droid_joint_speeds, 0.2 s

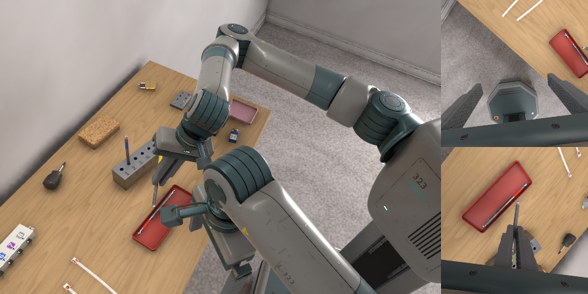R joints 89 61 -78 119 74 -94 -18, 599 -366 956, 34 -11 -93, 90 -26 36, 7. L joints 108 1 -86 74 106 -98 75, 596 -102 1067, 0 0 -100, 0 -100 0, 128. Torso joints 620. Camera 780 91 1689, -39 -52 -76, -89 43 16

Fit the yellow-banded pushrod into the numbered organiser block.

[0.09, 0.02, -0.11, 0.10, -0.24, -0.19, -0.56, 1.00, 0.00, 0.00, 0.00, 0.00, 0.00, 0.00, 0.00, 0.00, 0.000]
